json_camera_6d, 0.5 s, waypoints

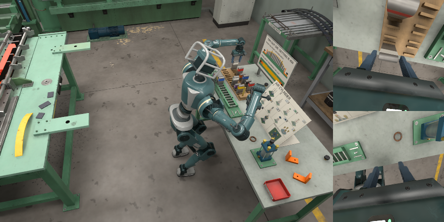R 571 7 1541, 0 69 73, 22 71 -67, 54. L 669 -479 2170, 0 67 74, -98 16 -14, 64. Base. Camera 2229, -1 -68 -73
{"right": {"position": [0.571, 0.007, 1.541], "rotation": [0.975, -0.163, 0.149, 0.221, 0.710, -0.669], "gripper": 0.054}, "left": {"position": [0.669, -0.479, 2.170], "rotation": [0.210, 0.721, -0.660, -0.978, 0.158, -0.139], "gripper": 0.064}, "base": [0.000, 0.000, 0.000]}

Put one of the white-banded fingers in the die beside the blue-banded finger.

{"right": {"position": [0.571, 0.007, 1.540], "rotation": [0.975, -0.168, 0.143, 0.221, 0.713, -0.666], "gripper": 0.054}, "left": {"position": [0.670, -0.463, 2.188], "rotation": [0.212, 0.719, -0.662, -0.977, 0.161, -0.137], "gripper": 0.064}, "base": [0.000, 0.000, 0.000]}
